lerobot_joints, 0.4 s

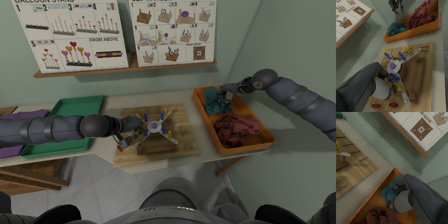R joints 66 64 -62 107 68 -64 23, 564 -287 221, 0 0 -100, 95 32 0, 8, tips 15 31 125, 16 63 126, 6 44 74, -10 40 66, -21 39 60. L joints 85 64 -102 140 45 -54 54, 397 141 164, 2 -2 -100, -81 59 -3, 0, tips 15 -36 125, 16 -56 126, 7 -45 63, -10 -42 56, -22 -41 51. Torso joints 707. Base. Head 0 49. Camera 128 0 636, 66 0 -75, 0 -100 0
{"right_j1.pos": 66.2, "right_j2.pos": 64.2, "right_j3.pos": -62.2, "right_j4.pos": 106.8, "right_j5.pos": 68.1, "right_j6.pos": -64.2, "right_j7.pos": 23.4, "right_grip.pos": 8, "right_thumb_x.pos": 15.2, "right_thumb_y.pos": 30.7, "right_thumb_z.pos": 124.9, "right_index_x.pos": 15.7, "right_index_y.pos": 63.0, "right_index_z.pos": 125.6, "right_middle_x.pos": 5.8, "right_middle_y.pos": 43.6, "right_middle_z.pos": 74.1, "right_ring_x.pos": -9.8, "right_ring_y.pos": 39.9, "right_ring_z.pos": 65.8, "right_little_x.pos": -21.4, "right_little_y.pos": 38.7, "right_little_z.pos": 59.6, "left_j1.pos": 84.6, "left_j2.pos": 63.7, "left_j3.pos": -101.8, "left_j4.pos": 140.0, "left_j5.pos": 44.9, "left_j6.pos": -54.5, "left_j7.pos": 53.7, "left_grip.pos": 0, "left_thumb_x.pos": 15.0, "left_thumb_y.pos": -35.7, "left_thumb_z.pos": 124.5, "left_index_x.pos": 15.9, "left_index_y.pos": -56.2, "left_index_z.pos": 125.9, "left_middle_x.pos": 6.8, "left_middle_y.pos": -45.5, "left_middle_z.pos": 62.7, "left_ring_x.pos": -10.1, "left_ring_y.pos": -42.2, "left_ring_z.pos": 56.2, "left_little_x.pos": -22.0, "left_little_y.pos": -41.5, "left_little_z.pos": 50.8, "t1.pos": 707.4, "forward.pos": 0.0, "left.pos": 0.0, "turn_left.pos": 0.0, "pan.pos": 0.0, "tilt.pos": 48.9}

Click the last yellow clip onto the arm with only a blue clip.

{"right_j1.pos": 66.2, "right_j2.pos": 64.0, "right_j3.pos": -62.3, "right_j4.pos": 106.6, "right_j5.pos": 68.1, "right_j6.pos": -64.3, "right_j7.pos": 23.3, "right_grip.pos": 8, "right_thumb_x.pos": 15.4, "right_thumb_y.pos": 30.8, "right_thumb_z.pos": 124.9, "right_index_x.pos": 15.6, "right_index_y.pos": 62.8, "right_index_z.pos": 125.6, "right_middle_x.pos": 5.7, "right_middle_y.pos": 43.8, "right_middle_z.pos": 74.1, "right_ring_x.pos": -9.8, "right_ring_y.pos": 40.0, "right_ring_z.pos": 66.0, "right_little_x.pos": -21.2, "right_little_y.pos": 38.7, "right_little_z.pos": 59.6, "left_j1.pos": 83.4, "left_j2.pos": 63.6, "left_j3.pos": -102.2, "left_j4.pos": 139.4, "left_j5.pos": 43.4, "left_j6.pos": -53.8, "left_j7.pos": 53.9, "left_grip.pos": 0, "left_thumb_x.pos": 17.0, "left_thumb_y.pos": -49.9, "left_thumb_z.pos": 120.0, "left_index_x.pos": 18.2, "left_index_y.pos": -41.3, "left_index_z.pos": 120.4, "left_middle_x.pos": 6.7, "left_middle_y.pos": -44.6, "left_middle_z.pos": 63.4, "left_ring_x.pos": -10.5, "left_ring_y.pos": -41.7, "left_ring_z.pos": 56.9, "left_little_x.pos": -21.4, "left_little_y.pos": -41.5, "left_little_z.pos": 51.5, "t1.pos": 707.3, "forward.pos": -0.1, "left.pos": 0.0, "turn_left.pos": 0.0, "pan.pos": 0.0, "tilt.pos": 48.9}
